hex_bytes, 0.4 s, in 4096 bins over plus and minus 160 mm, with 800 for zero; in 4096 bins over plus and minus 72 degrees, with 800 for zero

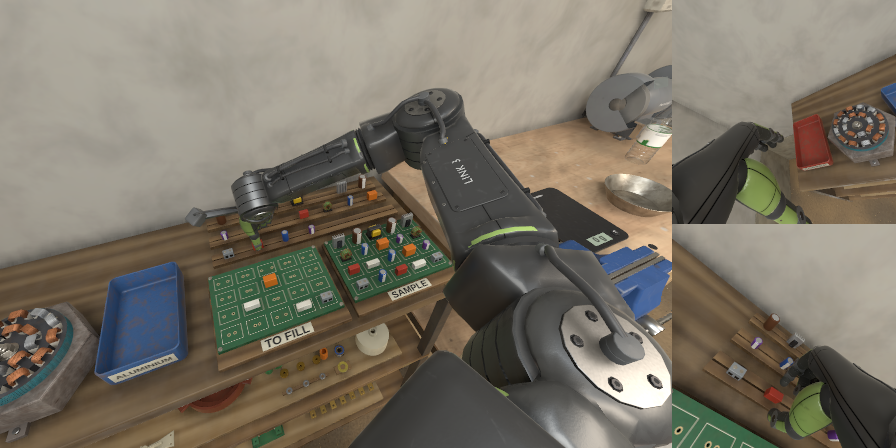R -189 503 483, 0 100 0, -39 0 92, 19, tips 15 23 125, 15 71 126, 6 44 74, -10 40 66, -21 39 60. L -569 214 0, 0 100 0, 66 0 -75, 96, tips 15 12 123, 21 -106 124, 4 -106 125, -13 -107 122, -28 -104 102. Base. Head -42 43. Camera 543, 0 69 73, 100 0 0

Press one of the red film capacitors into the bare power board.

7E28628328047FD7FDCDE8008008008008008008008008008008008008008008008008027FF800800800000800800800800800800800800800800800800800800800800800800800800
